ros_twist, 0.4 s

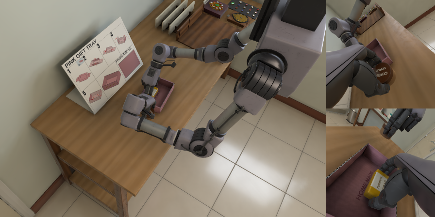R 483 18 25, 0 12 -99, 1 99 12, 70, tips 15 5 125, 24 90 126, 5 90 125, -12 42 57, -28 40 51. L 427 192 102, 1 0 -100, 5 100 0, 43, tips 15 -19 124, 23 -80 125, 5 -76 125, -12 -43 55, -28 -40 51. Base. Camera 131 916 1292, 17 -54 -82, -92 -40 7

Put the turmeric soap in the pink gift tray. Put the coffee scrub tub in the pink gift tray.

right_twist: {linear: {x: 0.002, y: 0.000, z: -0.009}, angular: {x: 0.00, y: 0.00, z: 0.00}}
right_gripper: {position: 0.057}
right_thumb: {thumb_x: -0.003, thumb_y: -0.059, thumb_z: 0.004}
right_index: {index_x: 0.002, index_y: 0.027, index_z: -0.001}
right_middle: {middle_x: 0.000, middle_y: 0.033, middle_z: 0.004}
right_ring: {ring_x: -0.001, ring_y: 0.000, ring_z: -0.002}
right_little: {little_x: -0.001, little_y: -0.002, little_z: 0.000}
left_twist: {linear: {x: 0.000, y: 0.000, z: 0.000}, angular: {x: 0.00, y: 0.00, z: 0.00}}
left_gripper: {position: 0.028}
left_thumb: {thumb_x: 0.000, thumb_y: 0.000, thumb_z: 0.000}
left_index: {index_x: 0.000, index_y: 0.000, index_z: 0.000}
left_middle: {middle_x: 0.000, middle_y: 0.000, middle_z: 0.000}
left_ring: {ring_x: 0.000, ring_y: 0.000, ring_z: 0.000}
left_little: {little_x: 0.000, little_y: 0.000, little_z: 0.000}
cmd_vel: {linear: {x: 0.000, y: 0.000}, angular: {z: 0.000}}
